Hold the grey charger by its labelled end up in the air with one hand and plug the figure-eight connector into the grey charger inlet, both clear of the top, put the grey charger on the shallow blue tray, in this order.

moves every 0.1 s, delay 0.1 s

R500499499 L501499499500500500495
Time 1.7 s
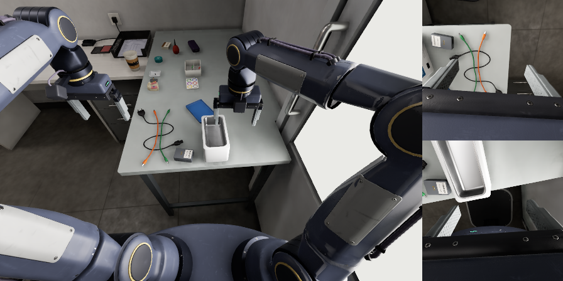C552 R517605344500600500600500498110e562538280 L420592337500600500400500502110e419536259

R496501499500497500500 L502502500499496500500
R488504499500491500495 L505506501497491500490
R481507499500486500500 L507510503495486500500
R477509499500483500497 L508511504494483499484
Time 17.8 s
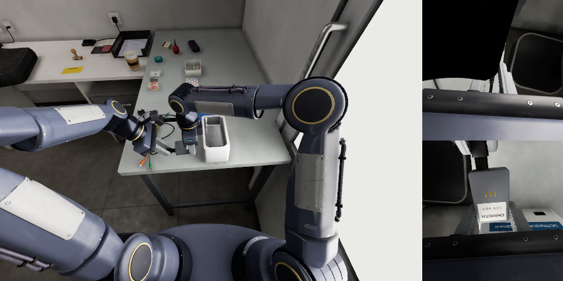C552 R479637342500600500485500599049e544554306 L457635337551586508515500401019e420537270

L504499500
hold
hold
hold
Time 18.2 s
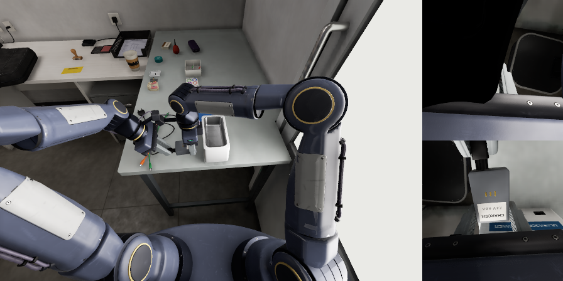C552 R479637342501600500485500599049e544554306 L458635337551586507515500401019e420537270

L505499499
L509499500
L512499500
L514499501
L515499501
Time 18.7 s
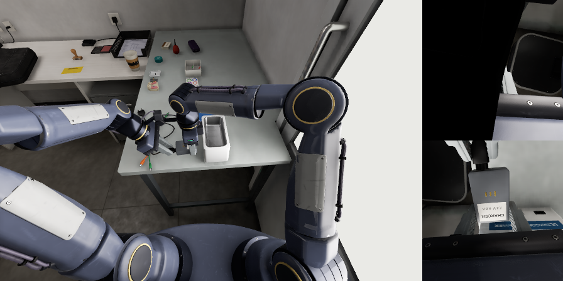C552 R480637342501600500485500599049e545554306 L460635337550586508515500401019e421537271

L516499501
L517498500
L517498500
hold
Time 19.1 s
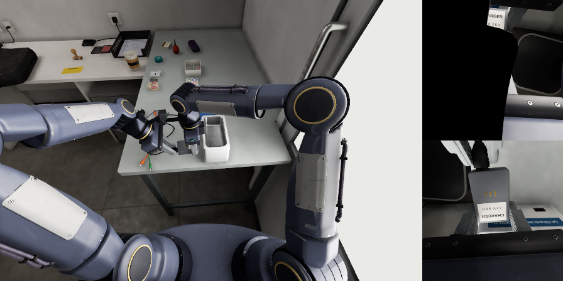C552 R481637342502600500485500599049e545554306 L463635338549587508515500401019e421537271

L511498499
L504498498
L497498497
L494499497
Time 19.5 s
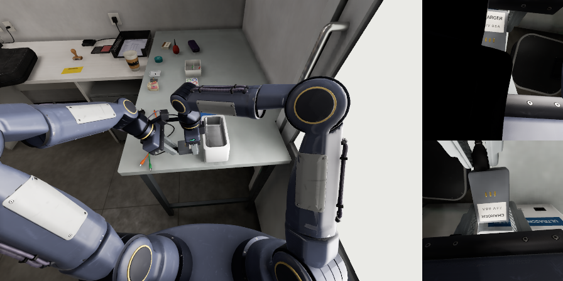C552 R481637342502600500485500599049e545554306 L463635337550587508515500401019e421537271

L493499497
L495499498
R500499499500500501500
hold
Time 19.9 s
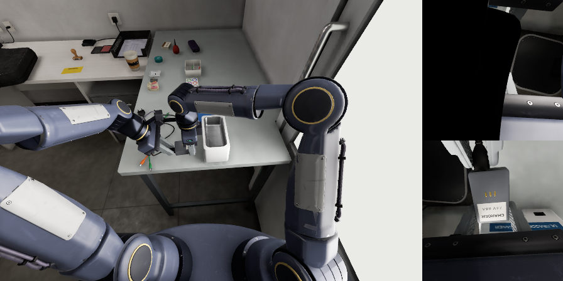C552 R478637342500600500485500599049e544554306 L461635337551585508515500401019e421537270

hold
L499500499500500500521
hold
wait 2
L500499499
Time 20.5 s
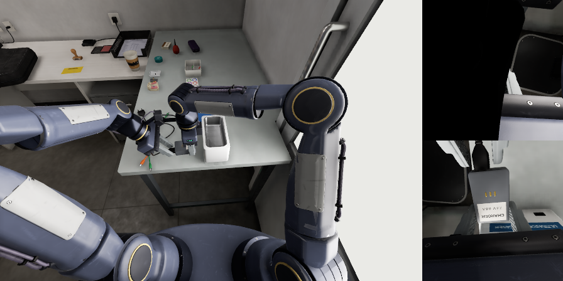C552 R479637342500600500485500599049e544554306 L460635337551585508515500401035e421538271

hold
L496492498
L488479497
R501499499 L479466496
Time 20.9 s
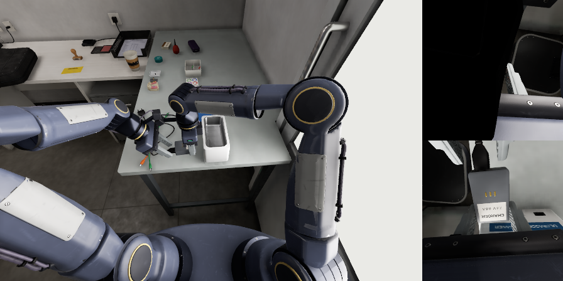C552 R479637342500600500485500599049e544554306 L459633337551585507515500401040e420537270

L473460496
L471460495
L472463495
L480474496
